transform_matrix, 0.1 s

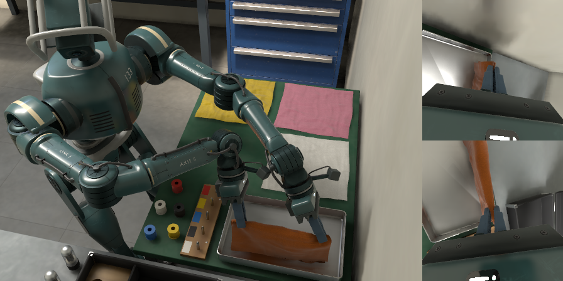R 580 -25 131, 41 -26 -87, 39 -81 43, 8. L 758 57 134, 61 -12 -78, 39 -82 42, 3. Base. Camera 989 -548 1076, -49 52 -70, 76 64 -6
right matrix: 0.822 0.393 0.412 0.580 0.521 -0.813 -0.262 -0.025 0.232 0.430 -0.873 0.131; gripper: 0.008
left matrix: 0.693 0.386 0.609 0.758 0.560 -0.820 -0.117 0.057 0.455 0.422 -0.784 0.134; gripper: 0.003
base: 0.000 0.000 0.000

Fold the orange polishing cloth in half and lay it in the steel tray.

right matrix: 0.822 0.393 0.412 0.580 0.520 -0.813 -0.262 -0.025 0.232 0.430 -0.873 0.131; gripper: 0.004
left matrix: 0.693 0.386 0.609 0.759 0.562 -0.818 -0.121 0.057 0.452 0.426 -0.784 0.135; gripper: 0.004
